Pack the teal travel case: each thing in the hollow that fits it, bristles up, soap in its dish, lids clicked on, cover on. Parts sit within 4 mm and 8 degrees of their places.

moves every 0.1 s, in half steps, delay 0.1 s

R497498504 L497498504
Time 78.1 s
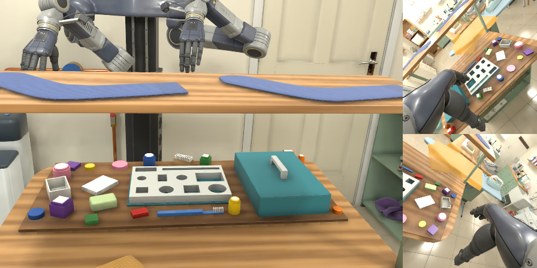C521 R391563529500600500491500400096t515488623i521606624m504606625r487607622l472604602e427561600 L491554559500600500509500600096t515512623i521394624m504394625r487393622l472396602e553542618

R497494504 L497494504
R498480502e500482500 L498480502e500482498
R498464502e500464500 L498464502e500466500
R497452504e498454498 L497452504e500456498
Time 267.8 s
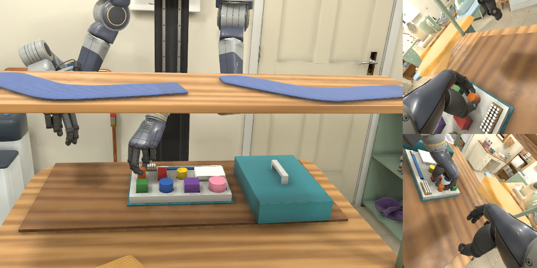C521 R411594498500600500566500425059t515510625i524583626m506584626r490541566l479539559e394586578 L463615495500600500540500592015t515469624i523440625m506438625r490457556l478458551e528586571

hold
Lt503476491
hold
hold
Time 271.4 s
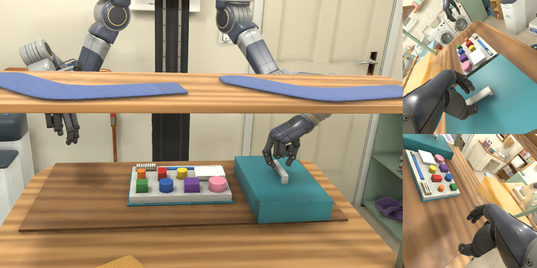C521 R411594498500600500566500425059t515510625i524583626m506584626r490541566l479539559e394586578 L559606490500600500599500515024t515473624i524434626m506434625r490460566l479461559e566568562

L500514502t500497500i500506500m500505500
Lt500501500i500502500m500501500
Lt501488496i499508497m499505497r500500498l500500499
Lt503476490i498513494m499511494r500500497l500500497
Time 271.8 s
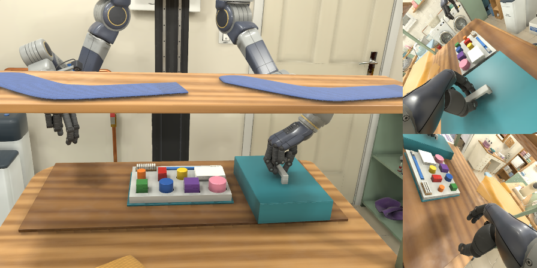C521 R411594498500600500566500425059t515510625i524583626m506584626r490541566l479539559e394586578 L558609490500600500599500514014t515469625i524440626m507440626r490460566l479461559e565569562

Lt503474489i498513494m499511494
Lt503475490i498514495m499512495r500500497
Li497514495r500500497l501499498
Lt503475490i497515495l501499498
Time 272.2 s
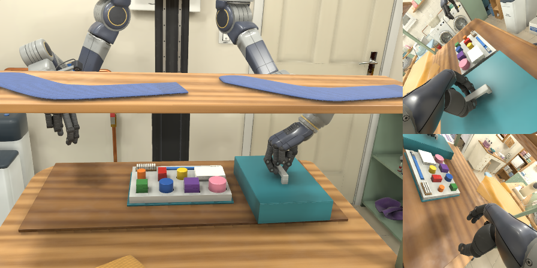C521 R411594498500600500566500425059t515510625i524583626m506584626r490541566l479539559e394586578 L559610490500600500599500515010t515467624i524441625m505441625r490460562l479460556e565569562

Lt502476491i497514495r500500497l501499498
L500498502t502478491i498513495m500510495l500500498
L500494502t502480493i498511496m500509496r500500497l500500498
L500476502t502481493m500508496l500500498
L500456502t502483494i497510496r500499498l500500498
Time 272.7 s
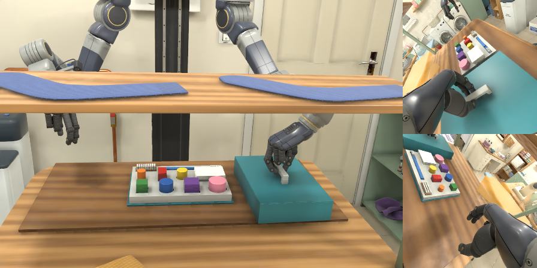C521 R411594498500600500566500425059t515510625i524583626m506584626r490541566l479539559e394586578 L559609490500600500599500515010t515467624i524442626m505441625r490460559l479460553e565569562

L495436503498498500500m500507497l500499498
L487424504500492500500t502484495i498509497r499499499e509488495
L469428505500480500500r499499499e502500502
L450442505500470500500t502483494i499510496
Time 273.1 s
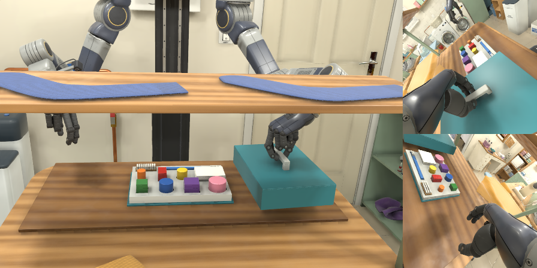C521 R411594498500600500566500425059t515510625i524583626m506584626r490541566l479539559e394586578 L557595490500600500598500519011t515467624i523441626m506441625r490459557l478459551e566568562

L442460506500464500500r500499499
L442474504500462500500
L442482504500462500500
L442486504500464500500t502481493i498510496m500509496r500499499
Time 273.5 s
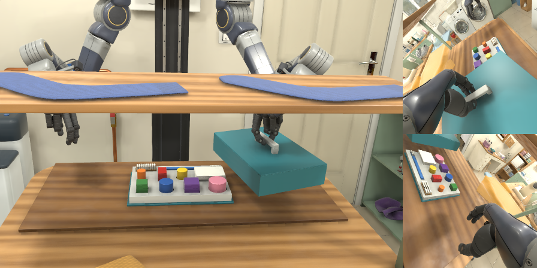C521 R411594498500600500566500425059t515510625i524583626m506584626r490541566l479539559e394586578 L546588491500600500591500542011t515467624i524442625m506441625r490458556l478458551e562573565

L444490506500464500500
L444494506500464500500i498511496
L442496506500464502500
L442496504500462502500
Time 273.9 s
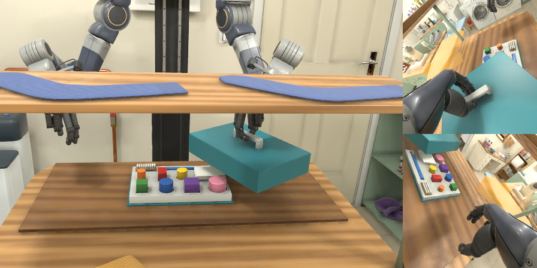C521 R411594498500600500566500425059t515510625i524583626m506584626r490541566l479539559e394586578 L533586492501600500576500565011t515467624i524442625m506441625r490457556l478458551e556579568

L444498504500462500500
L444498506500464500500
L444498506500464500500
L444498506500464500500
